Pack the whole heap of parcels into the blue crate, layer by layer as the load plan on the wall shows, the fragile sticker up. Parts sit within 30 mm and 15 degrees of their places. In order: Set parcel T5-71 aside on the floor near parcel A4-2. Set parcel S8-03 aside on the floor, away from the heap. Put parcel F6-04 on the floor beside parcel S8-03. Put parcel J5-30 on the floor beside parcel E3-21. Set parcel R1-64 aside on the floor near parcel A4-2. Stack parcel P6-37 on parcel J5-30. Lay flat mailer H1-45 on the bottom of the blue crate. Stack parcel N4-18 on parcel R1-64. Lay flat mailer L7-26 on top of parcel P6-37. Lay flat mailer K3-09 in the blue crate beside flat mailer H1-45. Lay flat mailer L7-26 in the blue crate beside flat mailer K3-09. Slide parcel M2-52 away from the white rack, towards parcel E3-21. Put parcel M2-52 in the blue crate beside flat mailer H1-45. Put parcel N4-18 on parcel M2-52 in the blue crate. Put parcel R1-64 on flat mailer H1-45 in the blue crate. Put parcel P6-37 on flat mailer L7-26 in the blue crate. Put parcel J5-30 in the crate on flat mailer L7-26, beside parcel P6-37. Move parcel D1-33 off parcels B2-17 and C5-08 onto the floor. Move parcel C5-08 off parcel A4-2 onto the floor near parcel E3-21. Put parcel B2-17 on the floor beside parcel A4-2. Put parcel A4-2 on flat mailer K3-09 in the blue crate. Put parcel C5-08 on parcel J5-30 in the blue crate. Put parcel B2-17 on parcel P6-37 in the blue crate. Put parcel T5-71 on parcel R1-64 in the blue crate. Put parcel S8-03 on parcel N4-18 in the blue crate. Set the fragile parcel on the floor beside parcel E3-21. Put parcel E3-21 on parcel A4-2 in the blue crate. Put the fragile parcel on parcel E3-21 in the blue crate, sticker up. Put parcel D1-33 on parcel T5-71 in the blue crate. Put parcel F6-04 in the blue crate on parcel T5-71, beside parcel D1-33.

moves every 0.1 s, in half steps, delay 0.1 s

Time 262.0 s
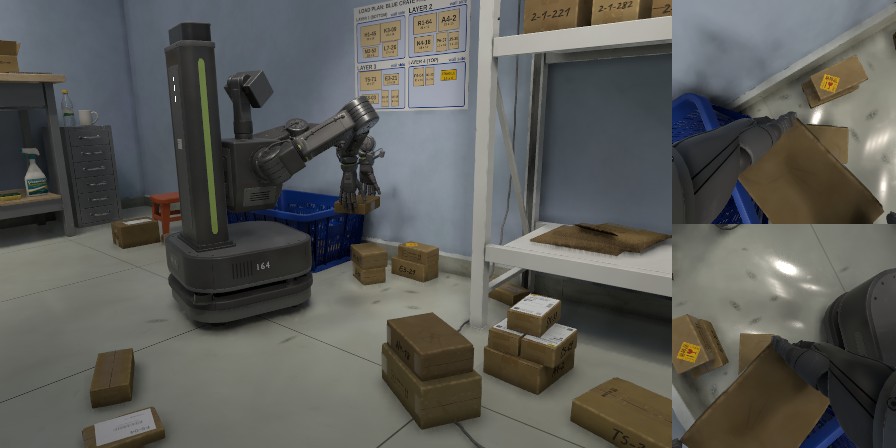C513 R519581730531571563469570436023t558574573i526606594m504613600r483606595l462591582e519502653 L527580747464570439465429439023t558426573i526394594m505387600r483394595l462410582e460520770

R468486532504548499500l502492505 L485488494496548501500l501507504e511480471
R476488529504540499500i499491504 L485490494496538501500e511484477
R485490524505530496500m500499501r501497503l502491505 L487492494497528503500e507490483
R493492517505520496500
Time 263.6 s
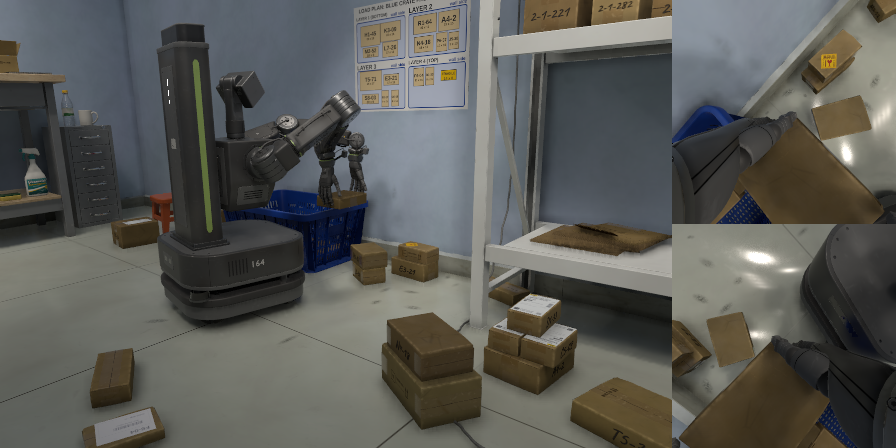C513 R497578750546571554454571446023t558574573i527606594m505613600r483606595l463590582e504497679 L510578764450571450450429450022t558426573i527394594m505388600r483394596l463411583e445516776

Rm500499500 B479558548
L492500490 B480555546
Lm500501501l501507503 B482549541
Rr500497501 Lr500502501 B485539533
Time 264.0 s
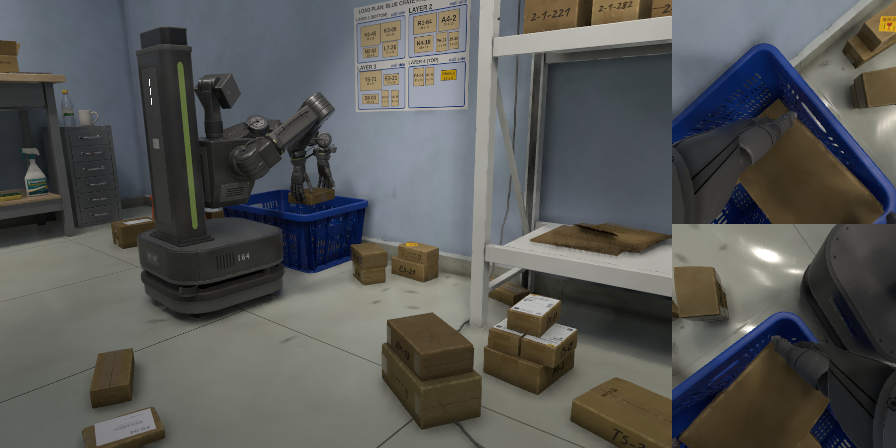C513 R466578776539571559462571441023t558574573i527606594m505613599r483606595l462590582e482497706 L476578792457571443457429444022t558426573i526394594m505388600r483394595l462411583e410516795

Ri499490505 Li499510505 B490527523
B496513511
Ri499490505l502491504 Lm500501500
Ri499490505
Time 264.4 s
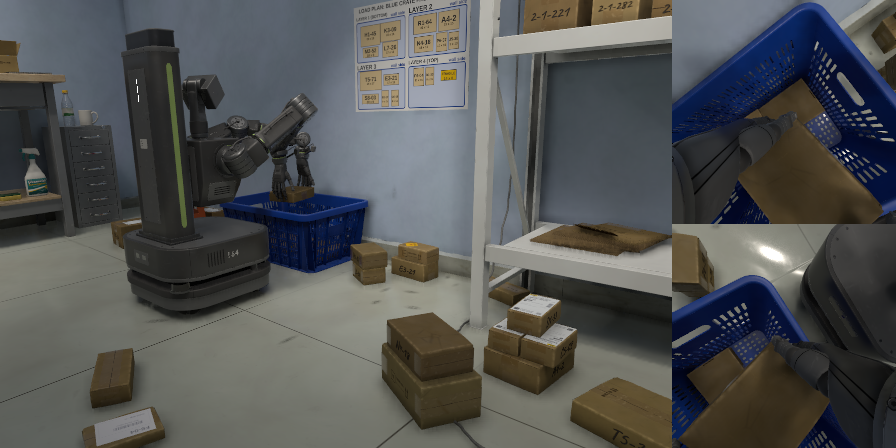C513 R447578788534571562466571438023t558574573i526606594m505613599r483606595l462590582e469497720 L457578804462571440461429441023t558426573i526394594m505387600r483394595l462411582e391516802

Rm500500501 Ll502507504
hold
Rr500498502 Lm500501501
Rm500499500 Li499511506r501502502
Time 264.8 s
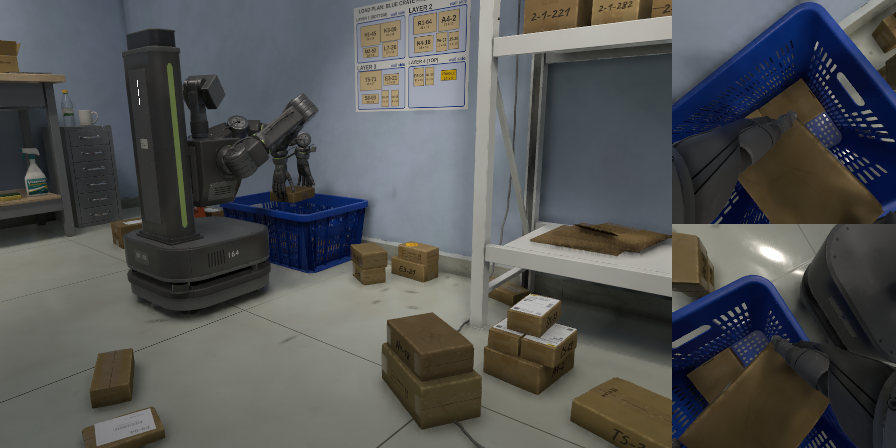C513 R448578788534571562466571438023t558574573i526606594m505613600r483606595l462589582e469497719 L458578804461571441461429441023t558426573i526394594m505387599r483394595l462410582e392516802

Rm500500499 Ll502507505
Rr500498501l502492505
hold
hold
R506498506504498499500 L493500492497494503500
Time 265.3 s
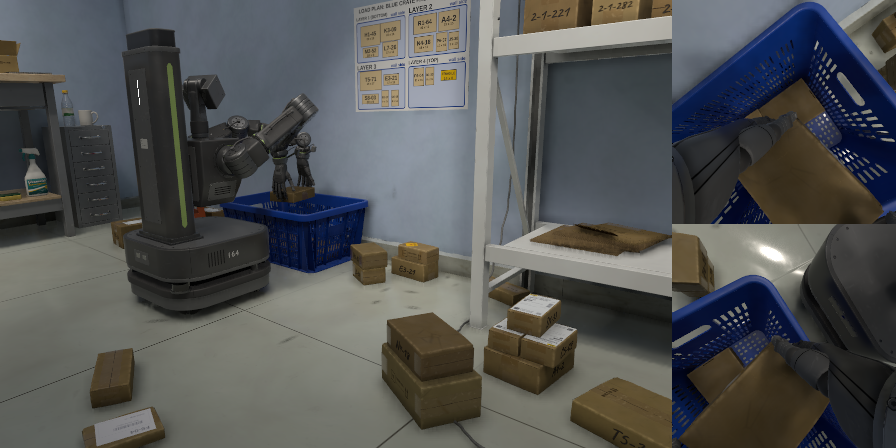C513 R448578788534571562466571438023t558574573i526606594m505613599r483606595l462590582e469497719 L458578804461571441461429441023t558426573i527394594m505387599r483393595l462410583e392515802

R510498505504492499500 L491502492497488503500r500503501
R514500504504480499500r501498501 L488502496496476501500i498512506l501508504
R518500504504468499500i499490505 L486502496496464501500
R522502503504458499500 L484502497496454501500
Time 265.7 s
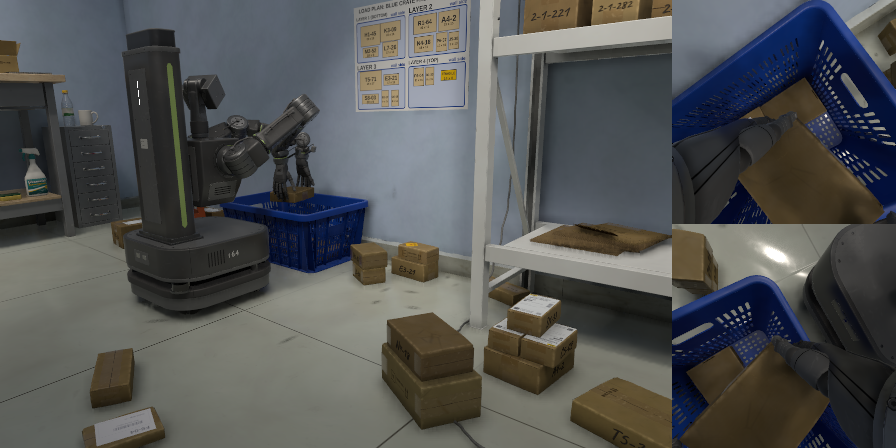C513 R449579788530571564470571436023t558574573i526606594m505613599r483606595l462590582e470498718 L457578804465571438465429439023t558426573i526394594m505387600r483394595l462410583e391515803

R525500504504454499500 L482504496496450501500l502508504
R525502504504450499500 L481504494496448501500i499511506
R523500507504450499500l503491505 L479504494496446501500
R523500507506450498500i498489506 L478504492496446501500e465484520
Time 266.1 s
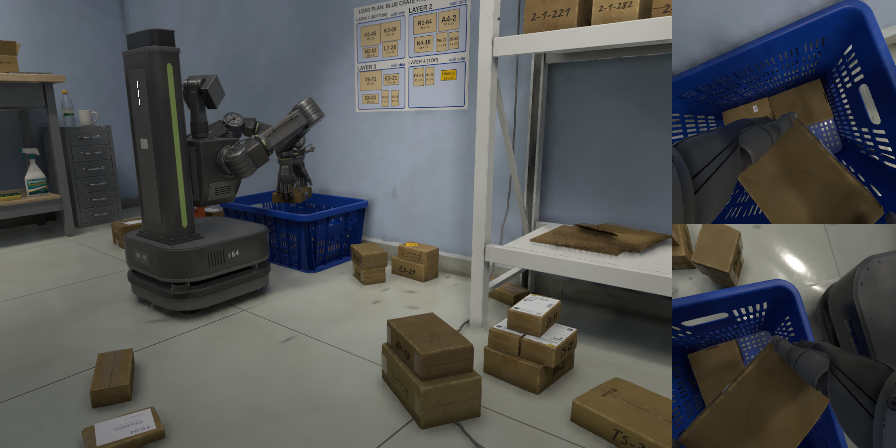C513 R451579787513571569487570430023t558574573i527606594m505613599r483606595l462590582e475501715 L456579805482571432481429432022t558426573i526395594m505387600r483394595l462411583e386512806

R522500509506450498500 L480504492496446501500e462494525
R522502509506450498500r500499502l502490504 L482502489496446501500e460498526
R521502512504448501500 L483502487496446501500
R522502514504448501500 L483502487494446500500l502507504
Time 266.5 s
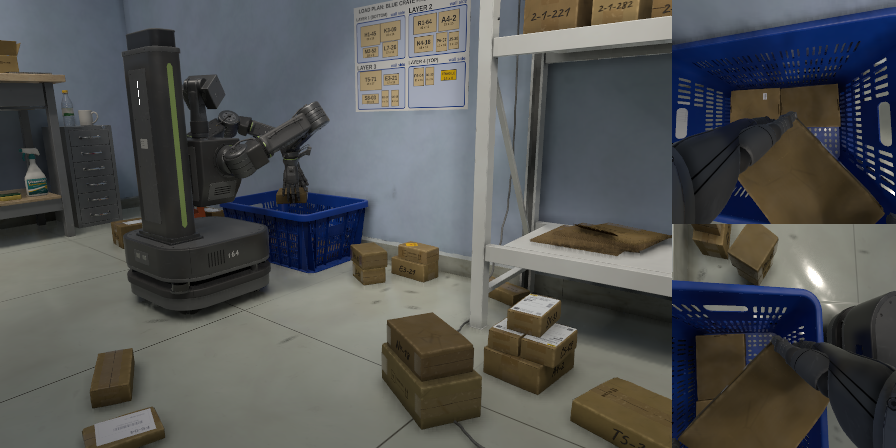C513 R454580787494571570506571429023t558574573i526606594m505613599r483607595l462590582e480504711 L453579805502571430501430429022t558426573i526395594m505387600r483394595l462410583e380510809

R520500514504450501500r500498501 L482502485496446499500r500501502e467490515
R518500515504450501500r499499500 L482502485496444499500e467492515
R516500516504450501500l502492505 L484502482496444499500e468492513
R515500518504450501500i499489506r500498500 L485502482496446499500e470494512
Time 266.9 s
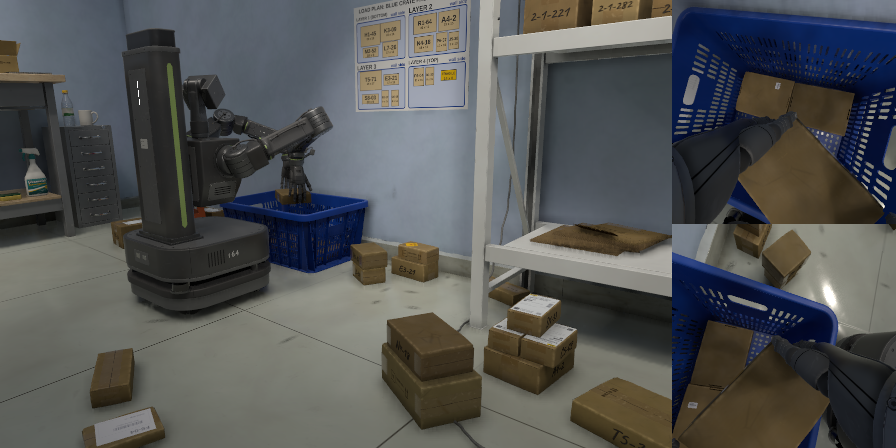C513 R457580788474571566525570434023t558574573i526606594m505613599r483607596l462589582e483509708 L451580805521571433520429432022t558426573i526395594m505387600r483393596l462410582e375508811

R513502519505448503500 L487502481496446499500r500502500e473498513
R511502520505448503500 L487502481495446497500r500501500e473500513
R511506520505450503500 L489506479497448497500r501502500e475504515
R506522519505458503500m500500501 L491522480497454497500
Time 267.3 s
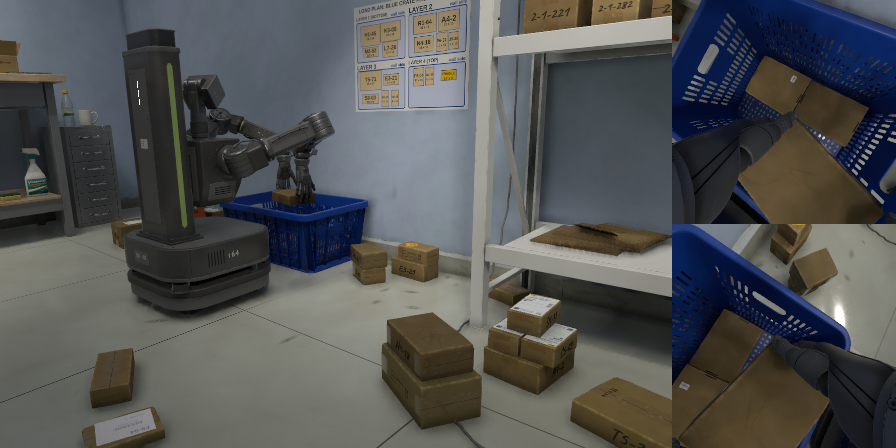C513 R459581789457571556543570443023t558574573i526606594m505613599r483606595l462590582e485513708 L449580804539571441538429441022t558426573i526395594m505387600r483393595l462410582e370506813

R503542516505466503500 L496544480497462497500l501508504
R498574513505478503500 L499574485497474497500e511540513
R495600510i499488507 L502600487e519564519
R492618509 L505618490m501500500e525578519
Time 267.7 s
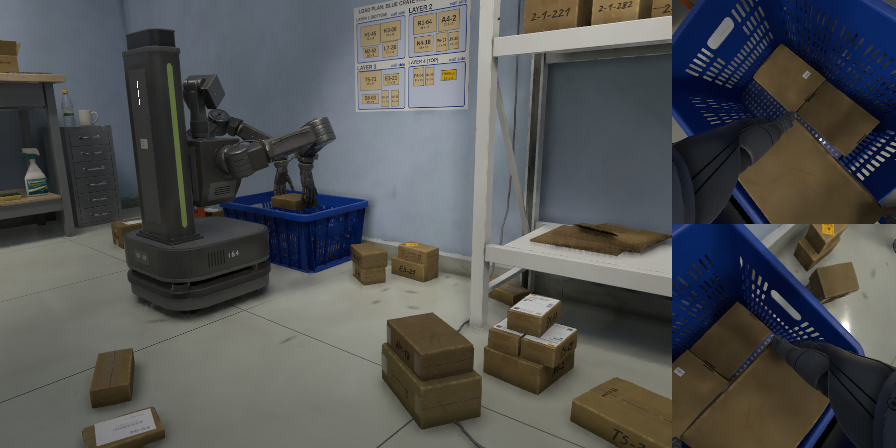C513 R461588790447571547552571452024t558574573i526606594m505614600r483606595l462590582e486518710 L447588803549571449548429448022t558426573i526394594m505387600r483394595l462410582e368508815

R492626507 L505626490r500501501e524594521
R491630505503500501500 L507630489497496497500e527600516
R491632505r500499502 L508632491l502508504
R491634505 L508634491r500502502e523606507
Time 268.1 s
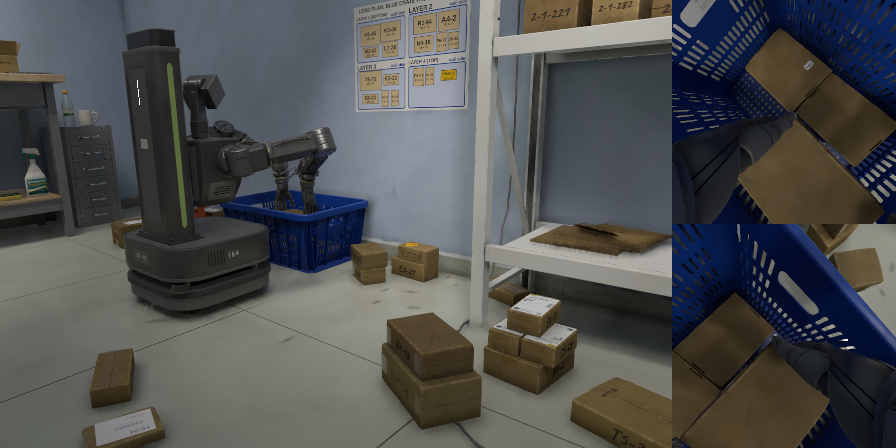C513 R461607791447571547553571453024t558574573i526606594m505613600r483606595l462590582e486527714 L447607803550571450549429449023t558426573i526394594m505387599r483394595l462410582e371520818

R489634506 L506634492e522604501
R489632506r500498501e482580534 L505634490m499500500
R489630506e479580530 L505630490
R489614506i498488506 L508614491r500502501e521598487
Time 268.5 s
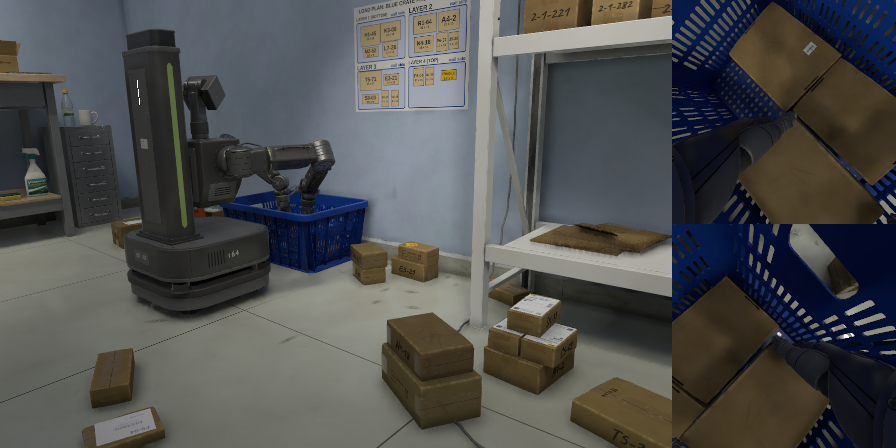C513 R461627790447571546553571453023t558574573i527606595m505613600r483606596l462590583e485539718 L447627803550571450550429450023t558426573i526394594m505387599r483394596l462410582e375535819

R489598504l502491505 L508598491e508592487
R491580505 L508580491e508582487
R490564508i499488505r500498500 L506564492
R490554508 L506556492
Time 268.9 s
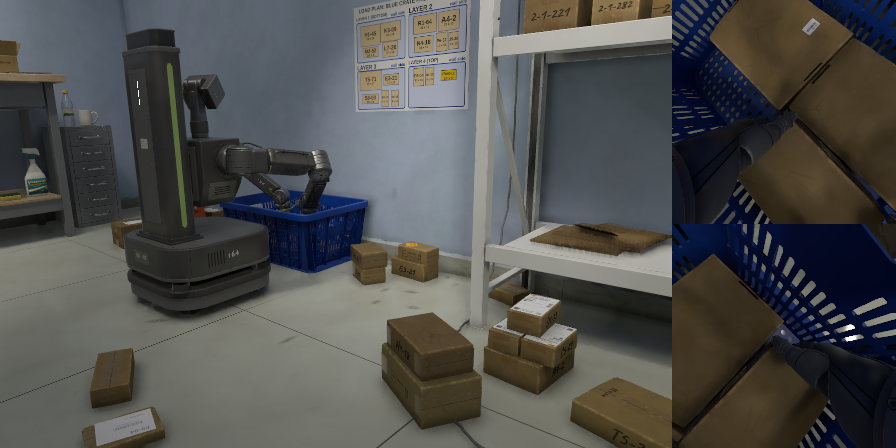C513 R461642790447571546554571453023t558574573i526605595m505613600r483606596l462589583e482548722 L447642803550571450550429450023t558426573i526395594m504387599r483394595l462411582e377548817

R489540506r500499500 L507542489l502507504
R489526506i499490505 L507526489
Rl502492504
Rr501500500 Lr500502500l502507504
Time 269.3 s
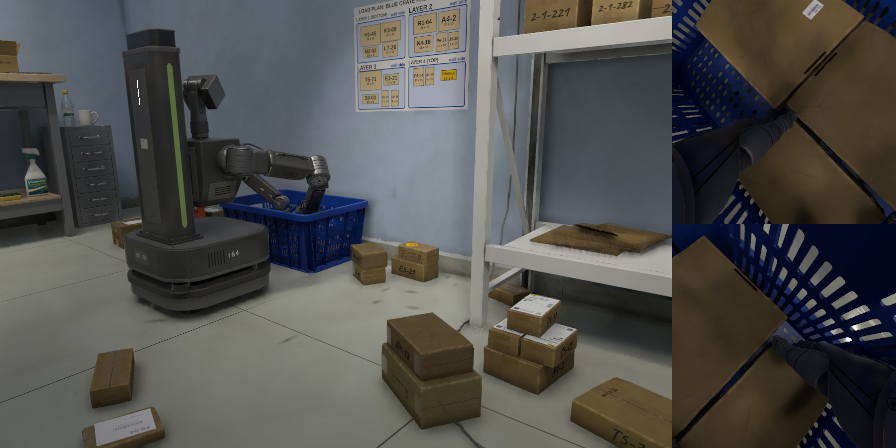C513 R461649790447571547553571453023t558574573i526604595m505613600r483605595l462589583e480554723 L447649803550571450550429450023t558426573i526395594m504387599r483394595l462411582e378554816

Ri499491505
hold
Rr500501500 Lr499501501
Ri499495503m500503498r499504498l501496502 Li499507505m500497498r499498499l501504503
R492500507i499496503 L506498494i499507504r499497499l501503503
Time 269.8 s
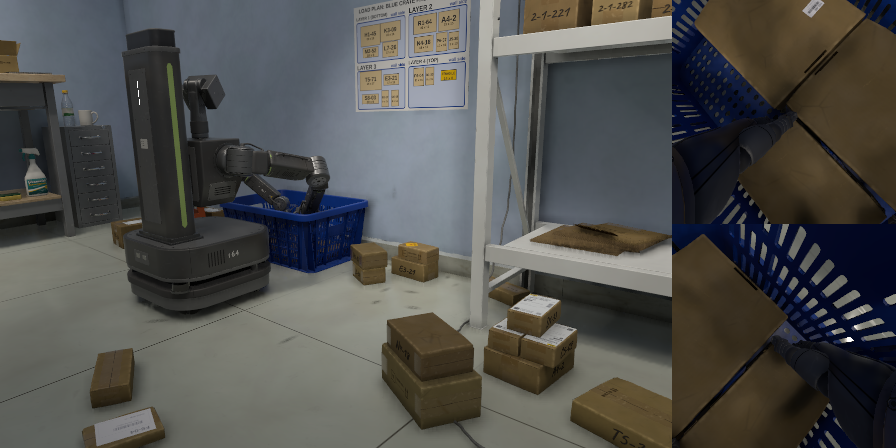C513 R461649790447571546554570453023t558574573i526605595m505613600r483606595l462589583e480554723 L447649803550571450550429450023t558426573i526394594m504387599r483394595l462410582e378555815

R495500504i499497503m500503497r499503498l501497501 L505498496i499506504m500497498r499497498l501503503
R498500501i500499501m500504497r499503497l500499500 L500498500i500504503m500496497r499496497l501501501
R499500498m500502498r500502498l500499501 L499498503i500504502r500497498
R501498497i501502498m500504496r500504497l499501500 L495498504i501500500m500495496r500495497l500499499
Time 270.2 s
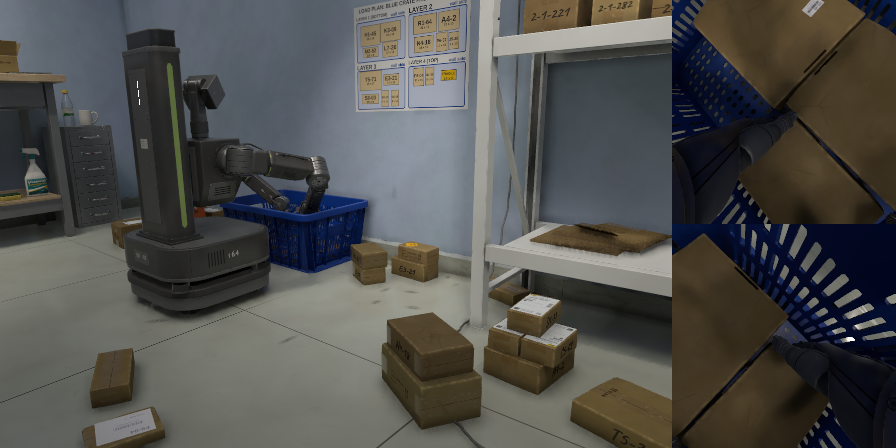C513 R461649790447571547553571454026t558574573i526607594m505618596r482611592l462591581e480555723 L447649803550570449550429450026t558426573i526392594m504382596r482389592l462408582e378555815

R503496497i501503497m500503497l499502499 L493496504i501499499l499498498
R503490497i501504497l499503497 L495490504i501497498l498497497
R501478497i501504497l499504497 L497480503i501496496l498497497
R499458498i500503498 L499458503i500495496r500500499l499497498
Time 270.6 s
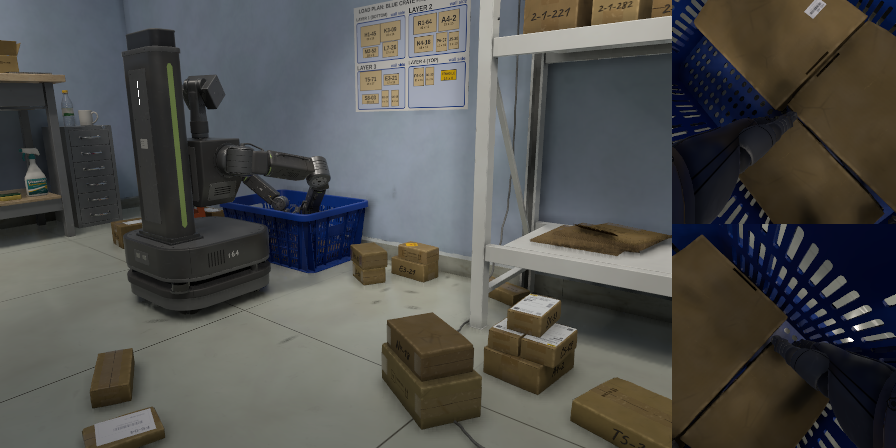C513 R461649790446570548552572454030t558574573i527611591m505621593r482614589l461593580e481554722 L446649803551569449549428451029t558426573i527391592m504378593r482385589l461406579e377554816

R500436500i500502498 L498436501
R500416500i500501499 L500416500r500500499
R500406500 L500406500
R500398500 L500398500l500499499
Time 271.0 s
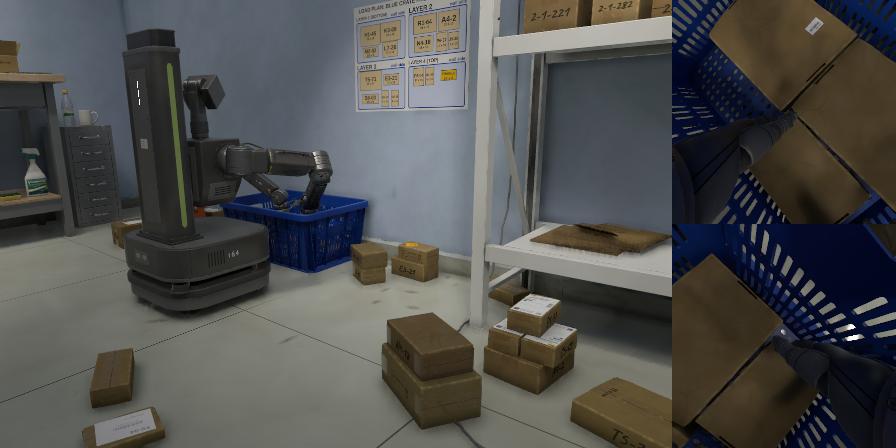C513 R461639790447570548552572454031t558574573i528613589m505621593r482614589l461596578e483549720 L446639804551569450549428451031t558426573i527387589m504378593r482386589l460404578e375549818

R499394498e517434482 L499392498
R499382498e513428477 L499382498
R499372498e511420475 L499372498
R498360501 L500360500
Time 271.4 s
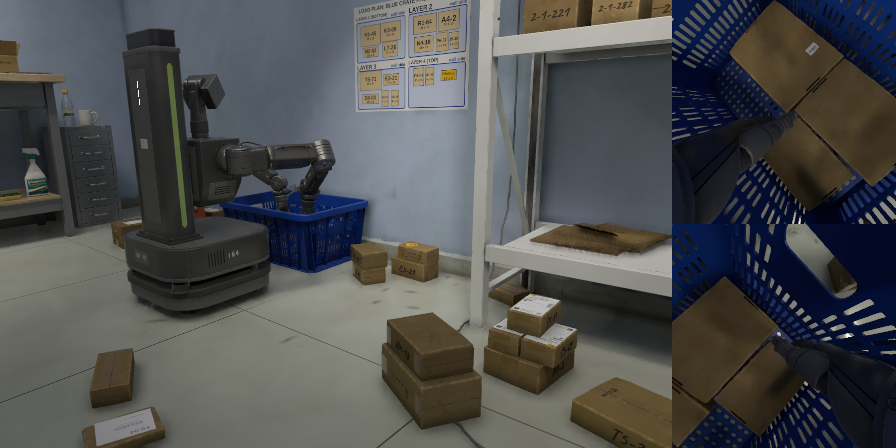C513 R461623790447570548552572454031t558574573i528613588m505621593r482614589l461596578e485538717 L446623804551569450549428451031t558426573i527387589m504378593r482385589l461403578e371539821

R500352500 L499352498
R498348501 L499348498e472422499
R498346501 L499346498e473422494
R497346499 L500346500e478426491
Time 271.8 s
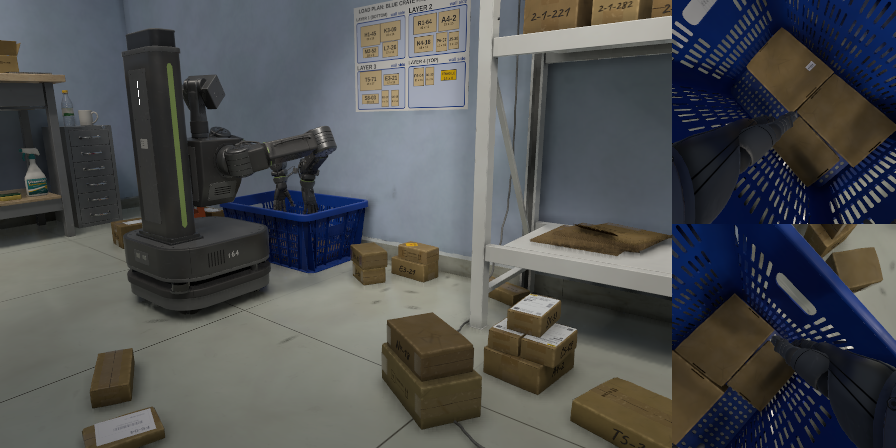C513 R461600790447570548552572454031t558574573i528613588m505621593r482614589l461596578e487526713 L446600804551570450549428451031t558426573i527387589m504378593r482385589l461403578e366527822

R499348498 L498348501500502500500e477430489
R499356496 L495362510501506502500e477440489
R499370492502498499500e487436473 L489380523504512501500e478442486
R496392482504500499500e485436469 L477414546509524503500e478448486
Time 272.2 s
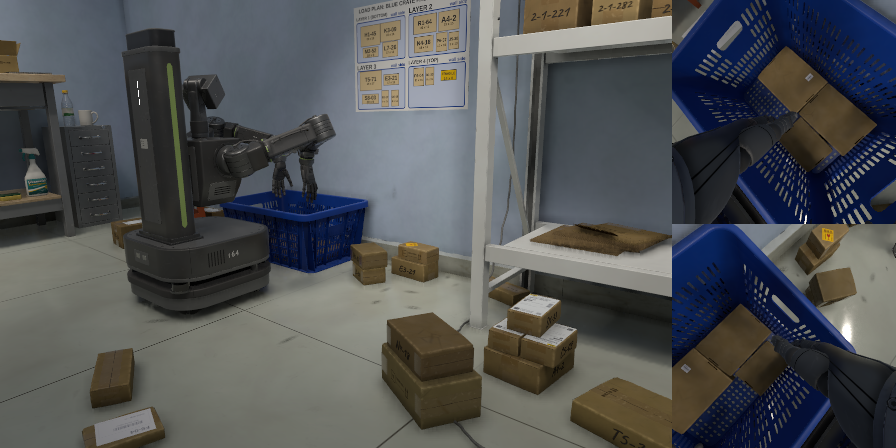C513 R461578790447570548552572454031t558574573i528613588m505621593r482614589l461596578e486515708 L446578805550570449549429450031t558426573i527387589m504378593r482385589l461403578e362515820

R496412474505500496500e488444464 L465444565514534504500e475454487
R495430468505500496500e492456458 L453470579516540503500e469470496
R497440465505498496500 L445486586518544504500
R496444463507498496500 L439492588520544502500
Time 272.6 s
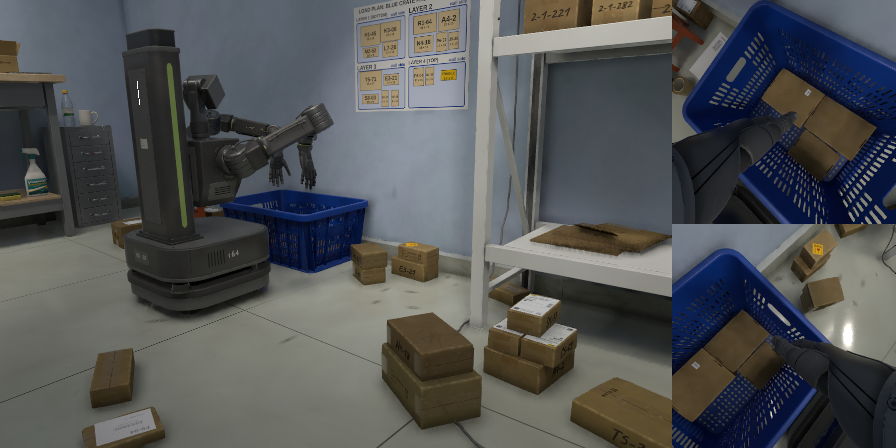C513 R461564786448569550554572456031t558574573i528613588m505621593r482614589l461596578e484506703 L440569814540574446540433438031t558426573i527387589m504378593r482385589l461403578e358508818

R496446463506498494500 L433494588522544501500
R496446463506498494500e493468454 L426496588522542501500
R496446463506498494500e487460454 L421496586523542499500
R495446461507500496500e487462454 L416496583523540499500
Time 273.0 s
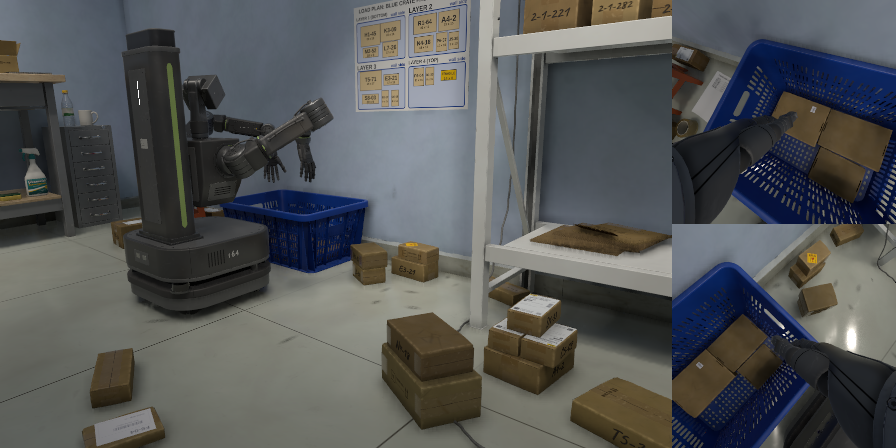C513 R460556781450569552556572459031t558574573i528613588m505621593r482614589l461596578e484501695 L430569828527580447524441423031t558426573i527387589m504378593r482385589l461403578e350508820

R495446461507500496500 L412496582522540497500
R495446461507500496500 L405498581522540497500
R496448463506498494500e487474454 L401498582520540496500e406522502
R496450463504498494500e481468456 L396498579519540494500e404526498
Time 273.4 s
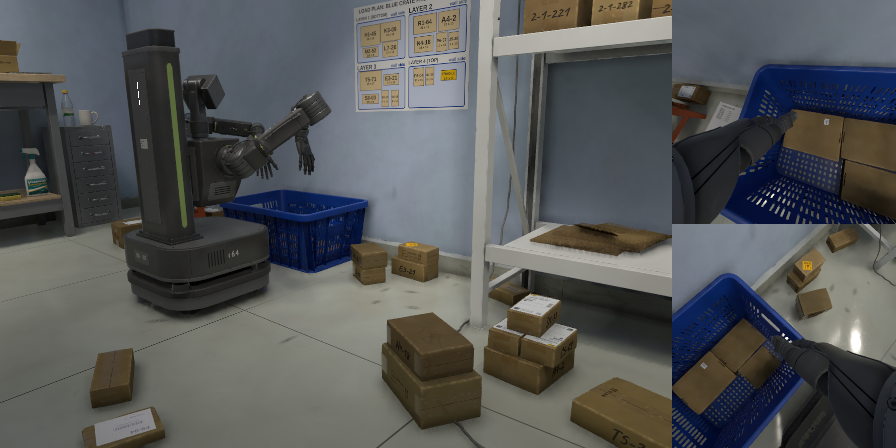C513 R460547775451568554558572461031t558574573i528613588m505621593r482614589l461596578e482496688 L416568841518586451506450414031t558426573i527387589m504378593r482385589l461403578e338510822

R497452465504498494500e482470458 L396498575519538494500e407528493
R496460470505500496500 L413498561515530495500
R497470478 L435500545511522496500
R497482486 L460498526
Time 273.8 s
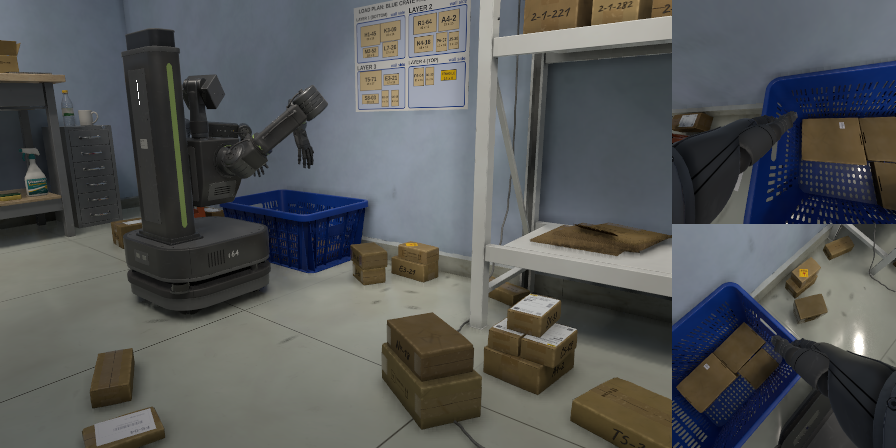C513 R459540770453568556560571464031t558574573i528613588m505621593r482614589l461596578e479492681 L401568853512589456487458410031t558426573i527387589m504378593r482385589l461403578e323514821

L479498513504506499500
hold
hold
hold
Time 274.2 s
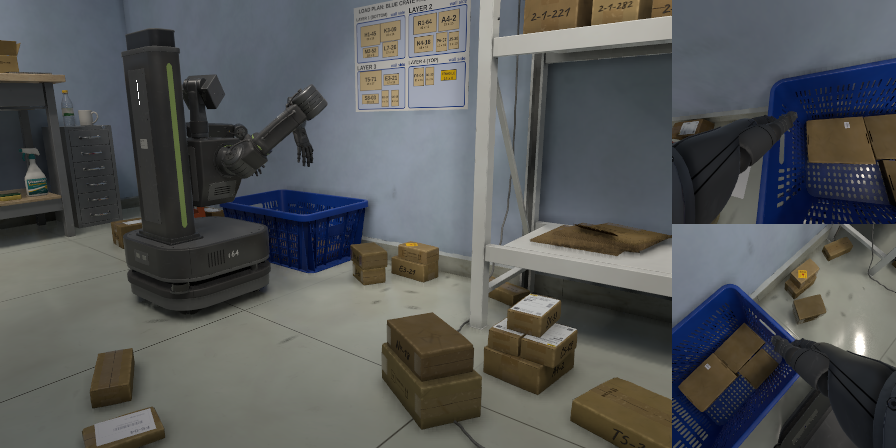C513 R459539769453568556560571464031t558574573i528613588m505621593r482614589l461596578e479491679 L397568855511590458483460410031t558426573i527387589m504378593r482385589l461403578e319516821

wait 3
L501498497
hold
hold
B501498498
B503492492
B505483483
B508473473
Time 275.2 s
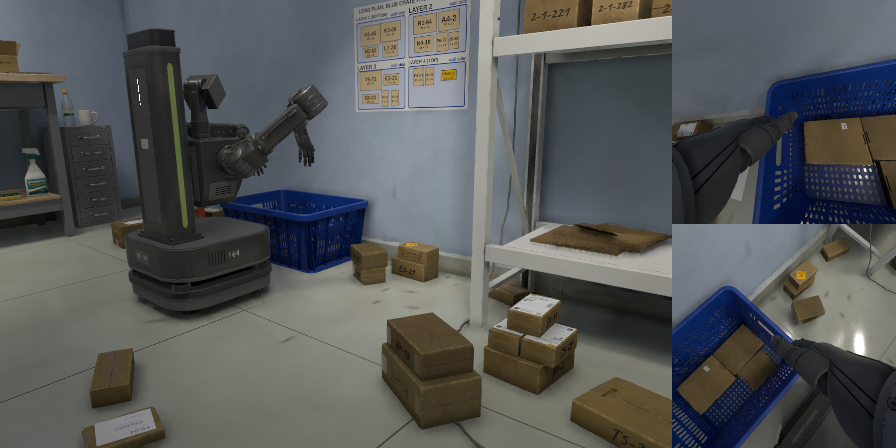C513 R462539767454568557560571463031t558574573i528613588m505621593r482614589l461596578e480491677 L402568854511590457482460410031t558426573i527387589m504378593r482385589l461403578e321516821

L501496497 B511463464
B513455456
B514449449
B515443443
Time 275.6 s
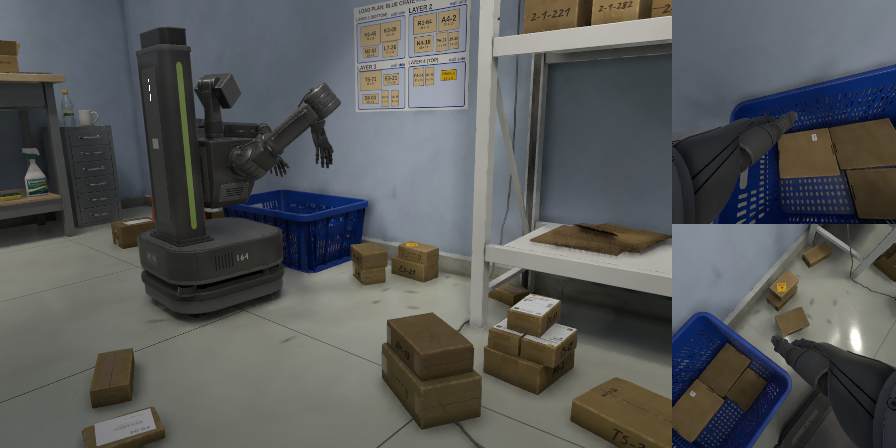C513 R483539748461568562555571457031t558574573i528613588m505621593r482614589l461596578e490491660 L433568841506590457472460413031t558426573i527387589m504378593r482385589l461403578e346516818

B517438439
R501498497 B518433435
B518431432
B518430431
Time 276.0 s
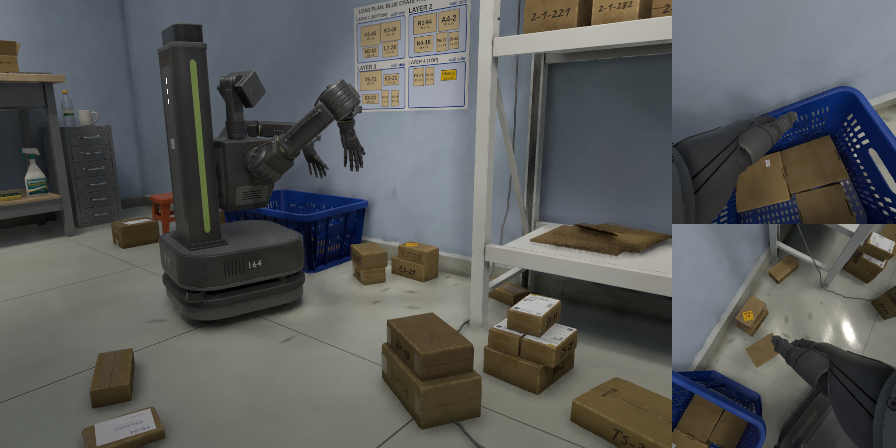C513 R514539713473568568547571447031t558574573i528613588m505621593r482614589l461596578e504491626 L481568814498590456457460419031t558426573i527387589m504378593r482385589l461403578e390516807

B518431432
B517432434
B517435436
B516440440
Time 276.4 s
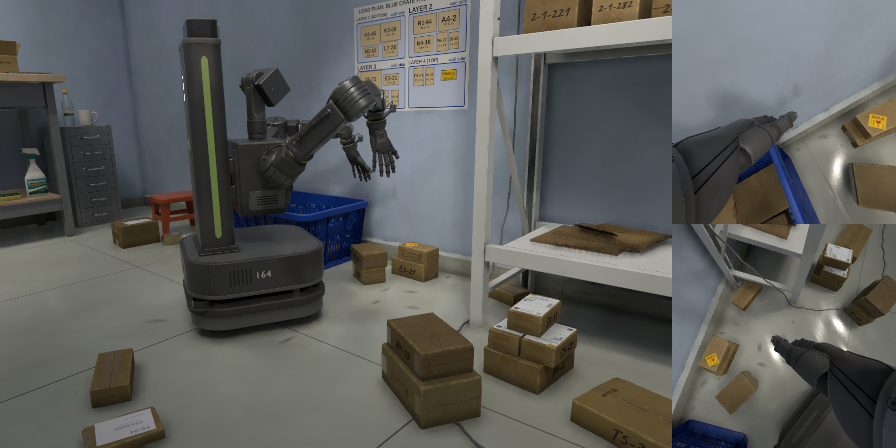C513 R539539670486568572535571439031t558574573i528613588m505621593r482614589l461596578e512491586 L527568775489590458442460429031t558426573i527387589m504378593r482385589l461403578e436516786

B515446446
B513453453
B511460460
B509468468
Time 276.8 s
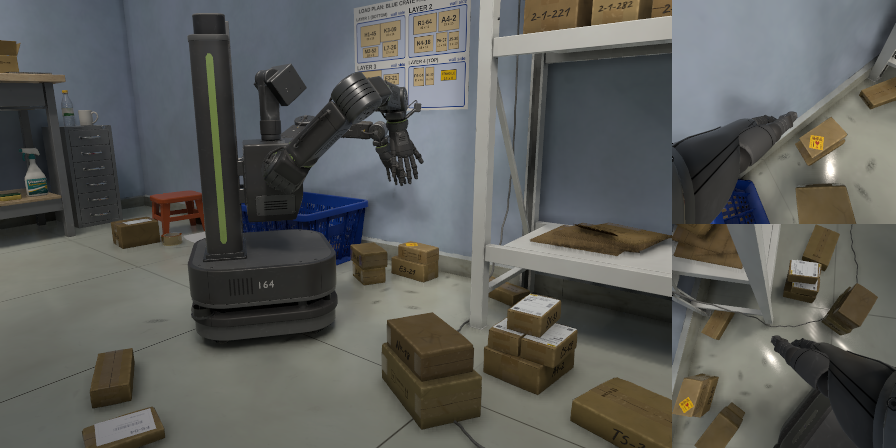C513 R552539633497568573526571435031t558574573i528613588m505621593r482614589l461596578e513491553 L556568739483590460432460439031t558426573i527387589m504378593r482385589l461403578e470516762

B507477478
B504487487
B504496493
B512498489
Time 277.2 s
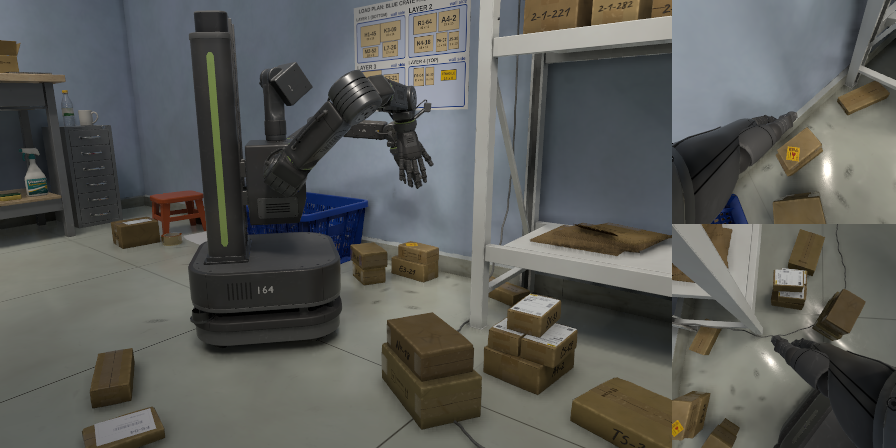C513 R556539618502568573522571433031t558574573i528613588m505621593r482614589l461596578e511491538 L566568724481590461428460443031t558426573i527387589m504378593r482385589l461403578e483516750

B526496478
B541491465
B552488455
B557487450
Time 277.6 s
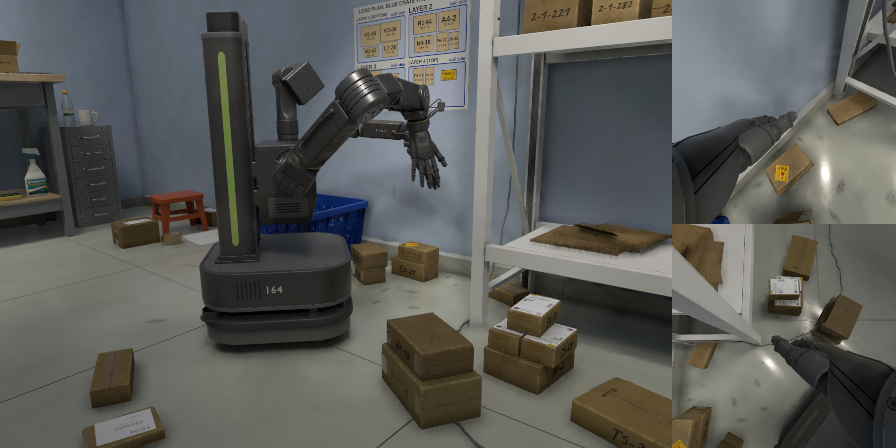C513 R567539610507568573517571432031t558574573i528613588m505621593r482614589l461596578e516491534 L585568714478590462424460448031t558426573i527387589m504378593r482385589l461403578e500516747

B557487450
B551489455
B542491463
B529494474
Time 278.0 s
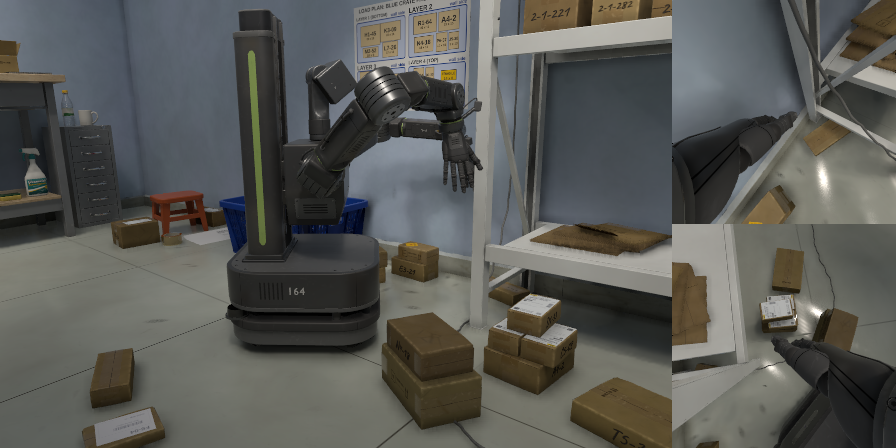C513 R586539590517568571507571430031t558574573i528613588m505621593r482614589l461596578e525491521 L618568691473590466418460459031t558426573i527387589m504378593r482385589l461403578e540516735

B514497488
hold
hold
R500500500
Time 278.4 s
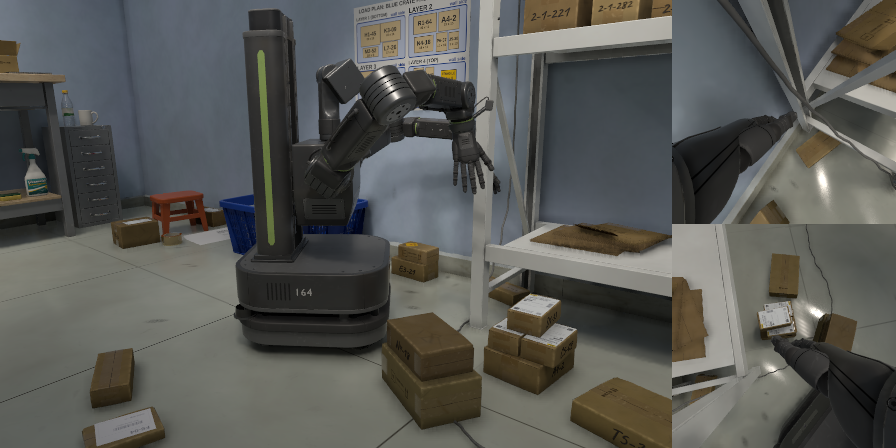C513 R590538585520568571505571430031t558574573i528613588m505621593r482614589l461596578e528491516 L625568684472590467417460462031t558426573i527387589m504378593r482385589l461403578e552516729

hold
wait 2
Lt501502501
Lt508519510i498501500m500501500r501500500
Lt502552523i494502501m500503500r503501500l502498498
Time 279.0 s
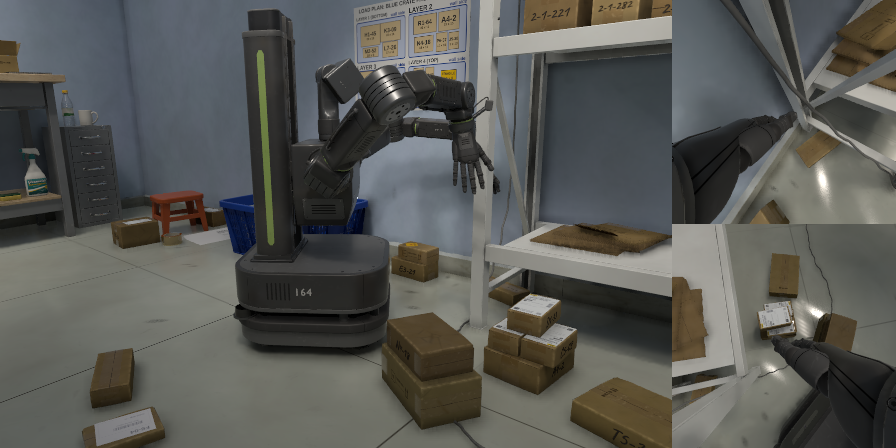C513 R590539585519568571505571430031t558574573i528613588m505621593r482614589l461596578e528491517 L625568684472590467417460462031t558427573i527387589m504378593r482385589l461403578e552516729

Lt478580524i492503500m499505498r505499498l506496497
Lt453583508i493502501m499509498r506502499l509494496
Lt456557495i496501500m499506497r505500498l510492492
Lt471529489m500504498r503501499l506494493
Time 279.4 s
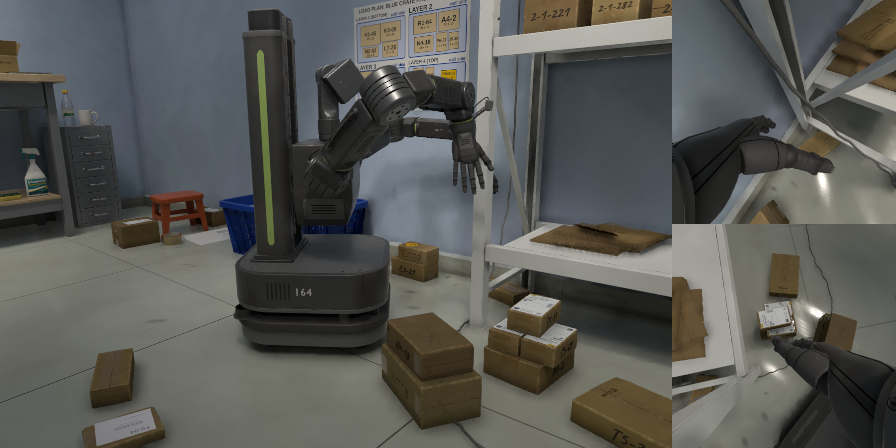C513 R590539585519568571505571430031t558574573i528613588m505621593r482614589l461596578e528491517 L625568684472590467417460462080t543501601i519390590m504385592r487386588l467401576e552516729

Lt488511492r501502500l504496496
Lt495504495m500501500
L500500500t497502497
L497512499t499501499
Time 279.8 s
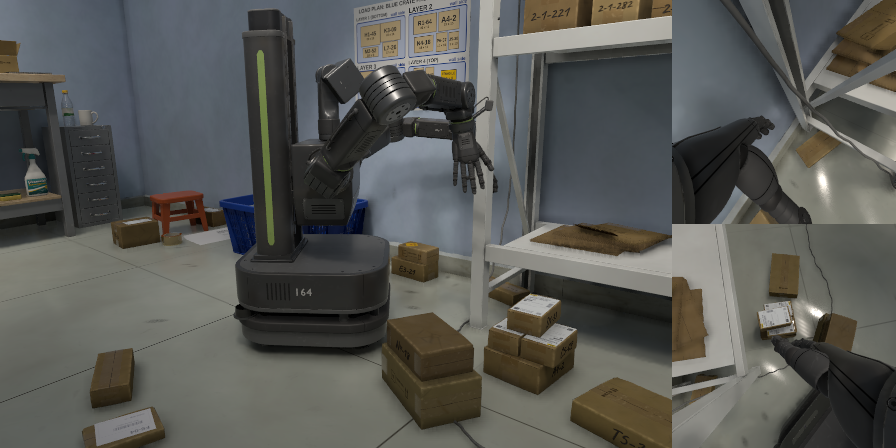C513 R590539585519568571505571430031t558574573i528613588m505621593r482614589l461596578e528491517 L625568684472590467417460462080t514530590i518390590m504389591r489389588l473395570e552516729

L497530497
L496564495
L497594492
L499620490e519550500
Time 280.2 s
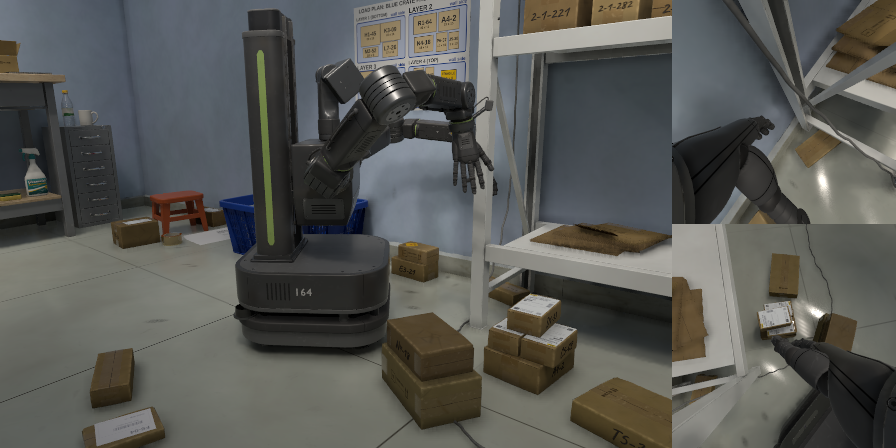C513 R590539585519568571505571430031t558574573i528613588m505621593r482614589l461596578e528491517 L625572684472590467417460462080t513531589i518390590m504389591r489389588l474395571e553517729

L499634490e524556496
L498642488e524568496
L498644488
L498646488
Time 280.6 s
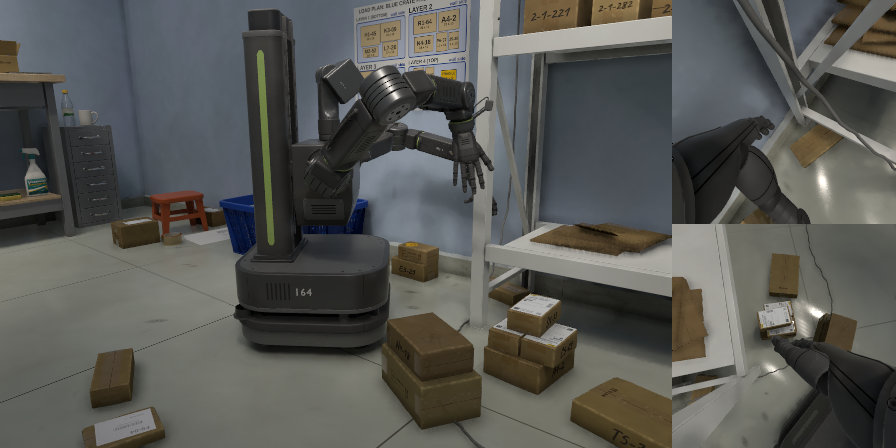C513 R590539585519568571505571430031t558574573i528613588m505621593r482614589l461596578e528491517 L625592683471590467417460462080t513531589i518390590m504389591r489389588l474395571e556525729

L498646488
L499642490
L499634490499502498500
L499608492
